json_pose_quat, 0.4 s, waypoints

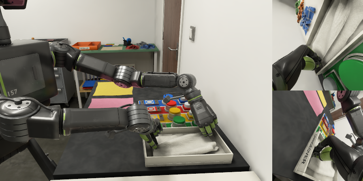R 556 170 33, 31 24 -92, -54 84 4, 0, tips 14 38 126, 25 49 125, 7 52 127, -10 41 60, -21 41 54. L 711 339 33, 33 34 -88, -53 84 13, 0, tips 15 -42 125, 24 -49 125, 5 -47 126, -10 -43 56, -22 -42 51. Base. Camera 804 -361 494, -48 79 -38, 86 51 -2
{"right": {"position": [0.556, 0.170, 0.033], "rotation": [0.187, -0.271, 0.942, 0.073], "gripper": 0.000, "thumb": [0.014, 0.038, 0.126], "index": [0.025, 0.049, 0.125], "middle": [0.007, 0.052, 0.127], "ring": [-0.010, 0.041, 0.060], "little": [-0.021, 0.041, 0.054]}, "left": {"position": [0.711, 0.339, 0.033], "rotation": [0.209, -0.258, 0.935, 0.125], "gripper": 0.000, "thumb": [0.015, -0.042, 0.125], "index": [0.024, -0.049, 0.125], "middle": [0.005, -0.047, 0.126], "ring": [-0.010, -0.043, 0.056], "little": [-0.022, -0.042, 0.051]}, "base": [0.000, 0.000, 0.000]}

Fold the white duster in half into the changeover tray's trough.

{"right": {"position": [0.556, 0.170, 0.032], "rotation": [0.178, -0.263, 0.942, 0.109], "thumb": [0.015, 0.049, 0.123], "index": [0.023, 0.044, 0.123], "middle": [0.007, 0.047, 0.124], "ring": [-0.010, 0.042, 0.059]}, "left": {"position": [0.710, 0.344, 0.037], "rotation": [0.192, -0.241, 0.933, 0.186], "thumb": [0.016, -0.054, 0.121], "index": [0.022, -0.043, 0.123], "middle": [0.005, -0.041, 0.122]}}
